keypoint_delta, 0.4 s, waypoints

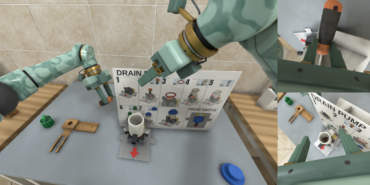R 36 163 272, -49 77 41, 70 6 71, 65. L -139 359 402, 38 87 -31, 54 6 84, 27. Base. Head 8 39. Camera 488, 0 63 78, 100 0 0

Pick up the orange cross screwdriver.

R448501486508509485494500497 L503494495498484452515496509 B500500500
